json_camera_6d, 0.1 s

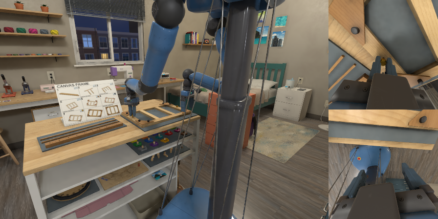R 156 -11 1170, 1 95 32, 62 -25 74, 94. L -227 34 1236, 0 95 31, 98 6 -21, 16. Base. Camera 472, -1 -95 -31
{"right": {"position": [0.156, -0.011, 1.170], "rotation": [-0.786, -0.190, 0.589, 0.618, -0.254, 0.744], "gripper": 0.094}, "left": {"position": [-0.227, 0.034, 1.236], "rotation": [0.215, -0.305, 0.928, 0.977, 0.064, -0.206], "gripper": 0.016}, "base": [0.000, 0.000, 0.000]}

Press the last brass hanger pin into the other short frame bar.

{"right": {"position": [0.156, -0.011, 1.169], "rotation": [-0.785, -0.191, 0.589, 0.619, -0.255, 0.743], "gripper": 0.094}, "left": {"position": [-0.227, 0.040, 1.238], "rotation": [0.215, -0.307, 0.927, 0.977, 0.065, -0.206], "gripper": 0.000}, "base": [0.000, 0.000, 0.000]}
